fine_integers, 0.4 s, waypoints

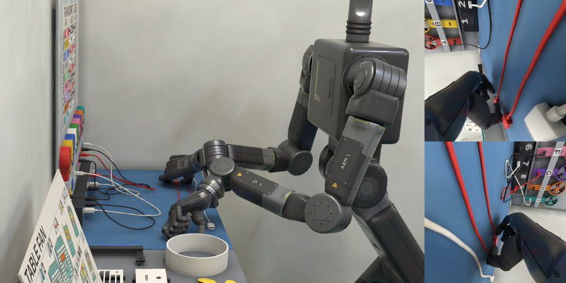R 429 -320 1, -2 -77 -64, 100 -3 0, 14, tips 16 26 106, 17 67 107, 7 43 74, -9 40 66, -21 39 60. L 448 182 3, 3 77 -64, -100 4 0, 11, tips 16 -28 106, 17 -66 108, 6 -44 74, -10 -40 66, -21 -39 59. Base. Camera 610 1598 601, -15 -96 -23, -99 14 6
42927,-32029,149,17259,16758,-8057,1366,1623,2649,10586,1731,6692,10708,660,4337,7450,-949,4009,6588,-2147,3903,5993,44778,18216,317,-16620,17321,7773,1128,1630,-2847,10622,1734,-6587,10793,634,-4364,7411,-992,-4004,6573,-2146,-3943,5940,0,0,0

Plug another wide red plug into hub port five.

42825,-31938,-370,17261,16829,-8081,1500,1811,2569,10681,1729,6775,10838,660,4340,7463,-951,4021,6590,-2132,3901,5997,44508,18238,-333,-16610,17342,7768,1135,1852,-2816,10691,1685,-6563,10779,630,-4365,7422,-1000,-3993,6621,-2145,-3901,6017,6,0,0
